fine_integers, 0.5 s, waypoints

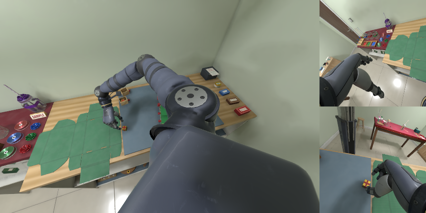R 435 -265 82, -32 -13 -94, -38 92 0, 25, tips 15 19 124, 15 75 126, 6 43 74, -10 40 66, -21 39 60. L 460 180 397, 0 0 -100, -100 0 0, 96, tips 15 12 123, 21 -106 124, 4 -106 125, -13 -107 122, -28 -104 102. Base. Head -66 52. Camera 80 -69 683, 24 -56 -79, -92 -40 0
43493,-26545,8207,5445,-27450,950,2458,1472,1933,12450,1474,7456,12574,629,4326,7443,-982,4042,6595,-2074,3905,5959,45961,17995,39724,22216,-22195,-3,9600,1506,1198,12309,2108,-10566,12424,399,-10620,12530,-1252,-10689,12154,-2813,-10438,10221,0,0,0,-11598,9135

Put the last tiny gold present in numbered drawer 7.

42865,-26915,3884,5317,-27465,931,2437,1482,1935,12452,1457,7431,12573,625,4339,7468,-994,4058,6521,-2041,3907,5942,45969,17986,39725,22218,-22196,-1,9600,1506,1198,12309,2108,-10565,12424,399,-10620,12530,-1252,-10689,12154,-2813,-10438,10221,1,0,-1,-11592,9135
